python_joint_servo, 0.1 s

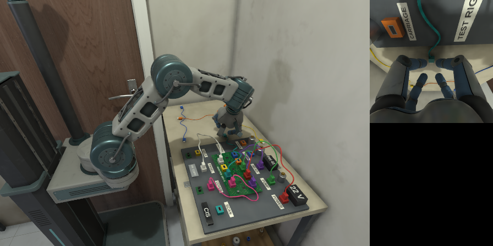R joints 54 -60 39 83 -40 46 -95, 596 69 41, 2 44 -90, -68 66 31, 35, tips 0 -27 157, 28 0 157, 0 27 158, -27 0 157. Torso joints 545. Base. Camera 295 -598 562, 14 82 -56, 98 -20 -5
arm.servo_j([0.950, -1.044, 0.678, 1.454, -0.691, 0.810, -1.662])
arm.gripper.move(0.035)
arm.move_thumb(0.000, -0.027, 0.157)
arm.move_index(0.028, 0.000, 0.157)
arm.move_middle(0.000, 0.027, 0.158)
arm.move_ring(-0.027, 0.000, 0.157)
torso.move(0.545)
base.move(0.000, 0.000, 0.000)

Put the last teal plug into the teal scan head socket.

arm.servo_j([0.962, -1.071, 0.686, 1.478, -0.648, 0.776, -1.681])
